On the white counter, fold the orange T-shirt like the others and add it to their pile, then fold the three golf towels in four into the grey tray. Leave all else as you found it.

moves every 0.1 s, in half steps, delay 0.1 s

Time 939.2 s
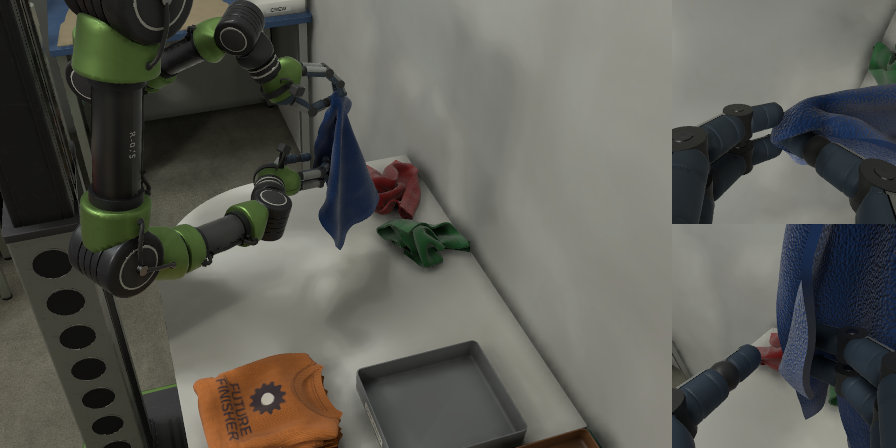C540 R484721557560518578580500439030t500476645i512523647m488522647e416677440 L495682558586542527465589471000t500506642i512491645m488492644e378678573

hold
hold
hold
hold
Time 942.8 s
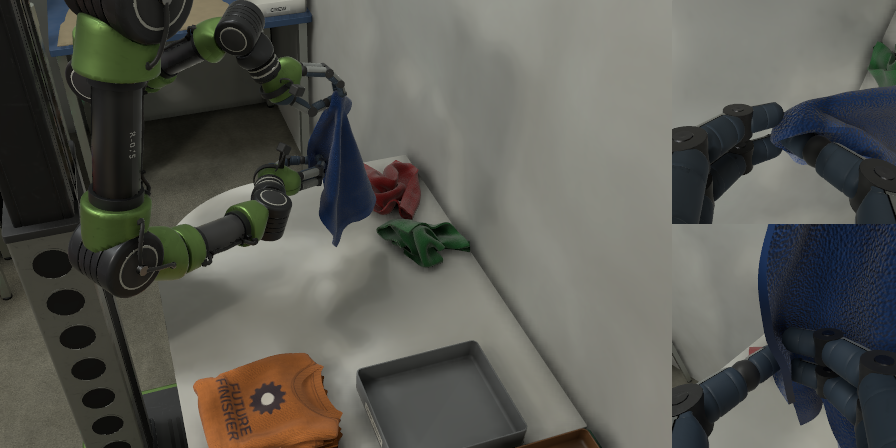C540 R484721557560518578580500439000t500491642i512508644m488508644e416677440 L495682558586542527465589471000t500506642i512491645m488492644e378678573

hold
hold
hold
hold
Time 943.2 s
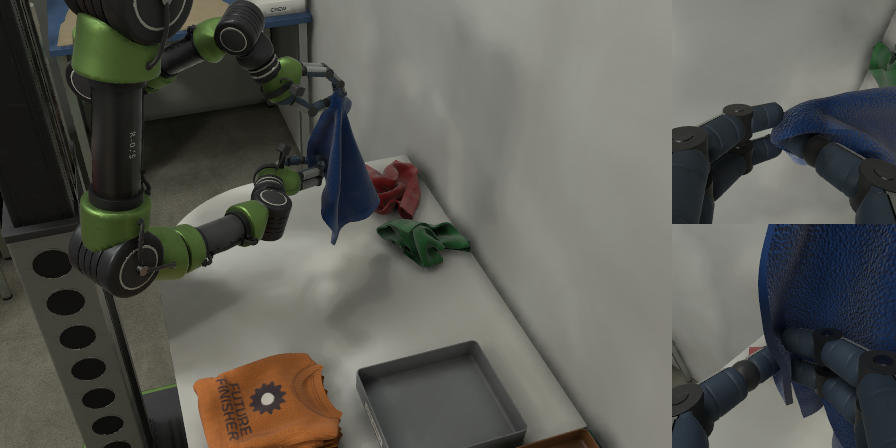C540 R484721557560518578580500439000t500491642i512507644m488508644e416677440 L495682558586542527465589471000t500506642i512491645m488492644e378678573

hold
R500500493498500499500 L496498502497500500500
R503498487492500497500 L496496505
R504494475485500493500 L493494510493500502500
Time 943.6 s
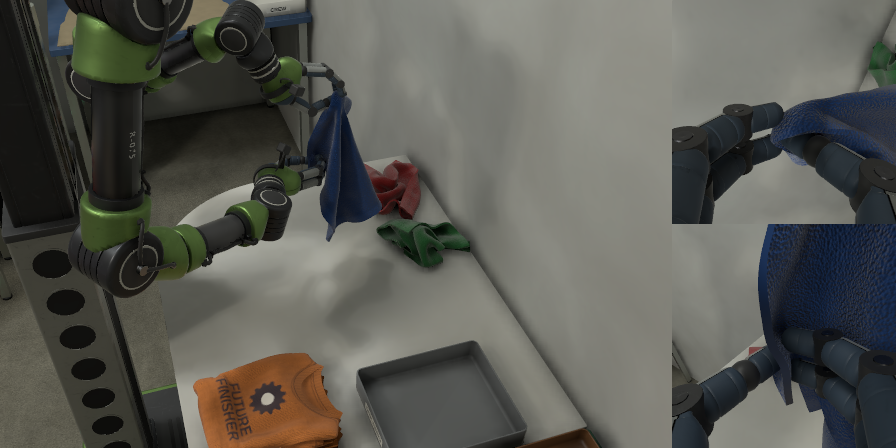C540 R484721557560518578580500439000t500491642i512507644m488508644e416677440 L495682558586542527465589471000t500506642i512491645m488492644e378678573

R506490466478498493500 L489494514492500504500
R509486459472496491500m500481490 L485496519489500504500
R512484451466496489500 L483498522488500506500
R515480448461496488500 L483502522488500506500
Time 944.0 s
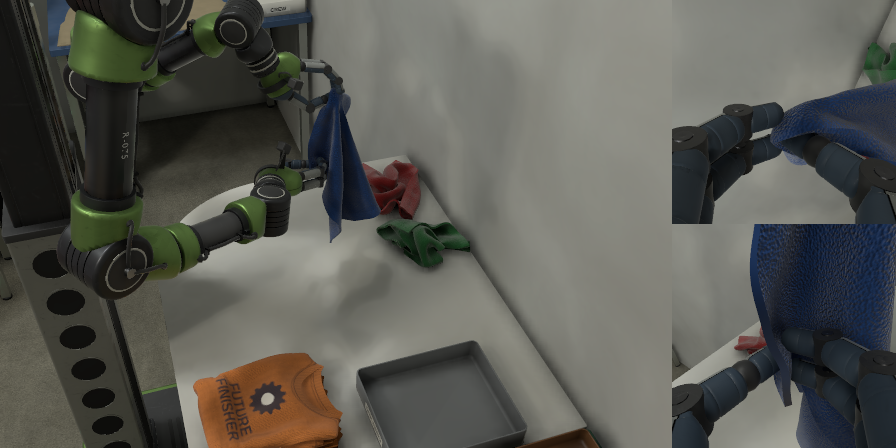C540 R485720552560524577580490441000t500491642i512507644m488508644e412676438 L494682561586545525464587467000t500506642i512491645m488492644e377678571

R516478447460498487500 L483504522487500507500
R517474448460498487500 L481508521485500506500
R516470449460498487500 L481510518485498506500
R517466452460496487500 L481514515486498505500
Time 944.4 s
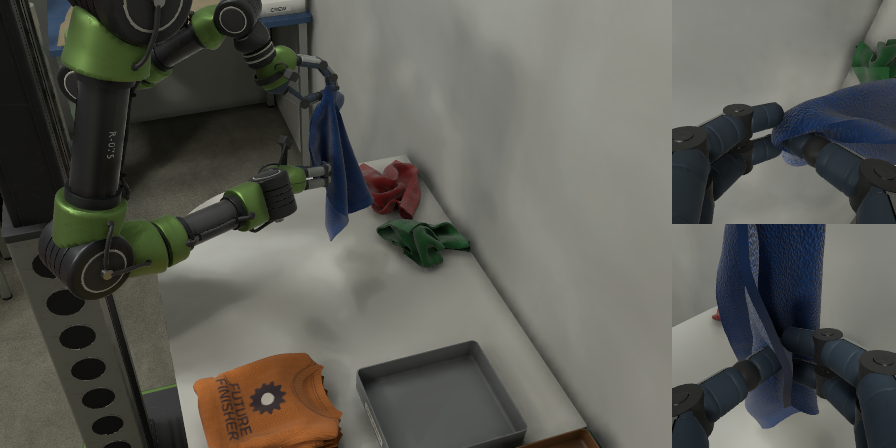C540 R487717544560536572580472447000t500492642i512507644m488508644e406674436 L491683564584550521460583461000t500506642i512491645m488492644e374677569

R517464455460496487500 L482516514488500506500i500520490
R517462458460496487500 L481520511487500507500
R518458461460498487500 L481522508485500506500
R518456463461498488500 L481526505485500506500
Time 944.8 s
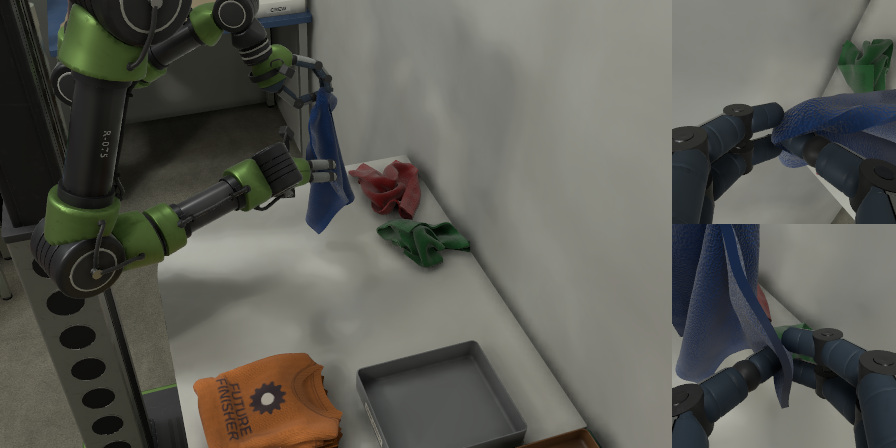C540 R490712536561547564579455457000t500492642i512507644m488508644e404673437 L488685567582555518458578455000t500506642i512491645m488492644e371677566

R516454467461498488500 L482528501485500506500
R515452471461496488500 L483530499487500507500
R514450475461496488500 L482530497488498506500
R513452480464498488500 L485528493488500506500
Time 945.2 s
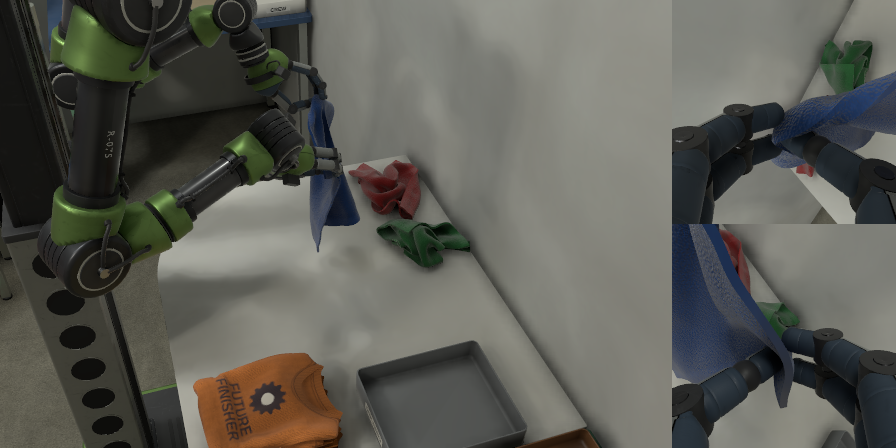C540 R492705530563556553576442471000t500492642i512507644m488508644e407675438 L485690567580559513455572448000t500506642i512491645m488493644e368676564

R509456485466498489500 L486526492488500506500
R507466488475498490500 L492522491
R505476494482500494500 L493516492493500502500
R502488497490500497500
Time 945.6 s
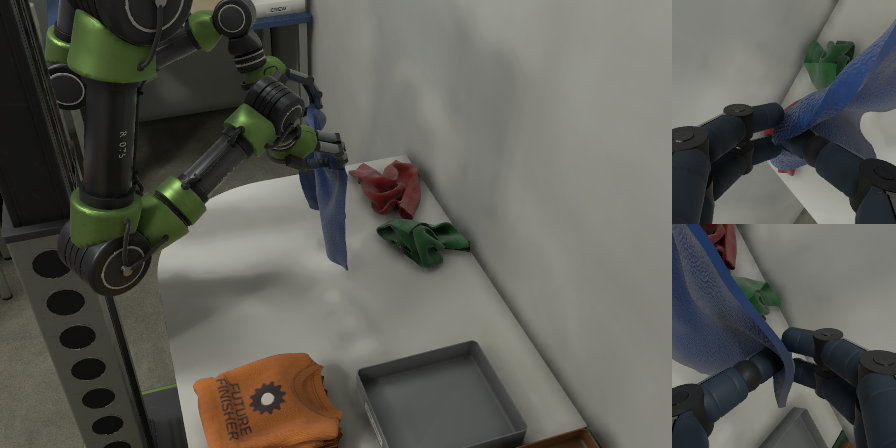C540 R494698527566561543572433484000t500492642i512507644m488508644e413677441 L483695566578562509452567444000t500506642i512491645m488493644e366675562

hold
hold
R498498499
hold
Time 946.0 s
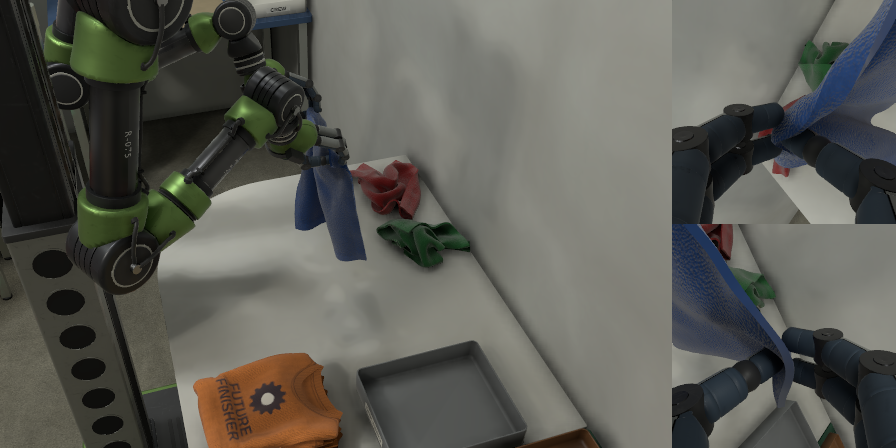C540 R495696526567562540572431487000t500492642i512507644m488508644e415677442 L482696566577563508452566442000t500506642i512491645m488493644e366675562

hold
hold
hold
hold
